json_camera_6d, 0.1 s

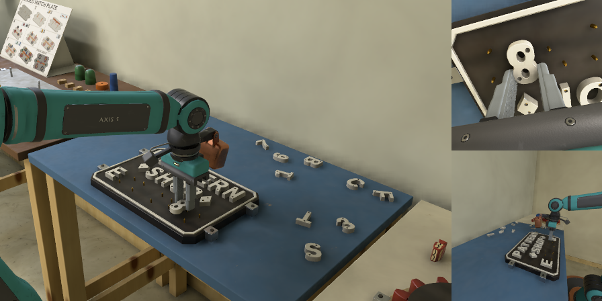R -95 118 1120, -4 89 44, -73 -33 60, 27. Camera 652, 4 -89 -44
{"arm": {"position": [-0.095, 0.118, 1.120], "rotation": [-0.682, 0.302, -0.666, -0.730, -0.329, 0.599], "gripper": 0.027}}

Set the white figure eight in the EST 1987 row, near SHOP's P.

{"arm": {"position": [-0.095, 0.126, 1.125], "rotation": [-0.683, 0.303, -0.665, -0.729, -0.329, 0.600], "gripper": 0.017}}
